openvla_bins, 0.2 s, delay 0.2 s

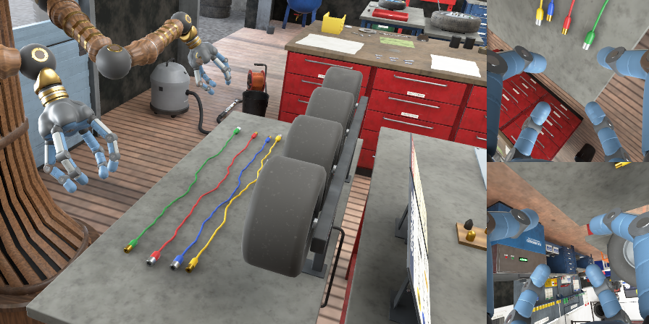R -344 27 1021, 44 90 2, 89 -43 -17, 89, tips 0 -59 179, 48 0 179, 0 49 179, -49 0 179. L -98 -332 1860, 51 73 46, -58 69 -44, 88, tips 0 59 179, 48 0 179, 0 -48 179, -48 0 179. Base. Camera 829, 10 -88 -47

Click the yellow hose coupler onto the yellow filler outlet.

126 134 127 128 127 130 72 128 135 127 127 128 127 128 128 127 129 128 127 129 140 152 136 128 148 74 128 121 128 128 128 128 128 128 128 128 128 128 128 128 128
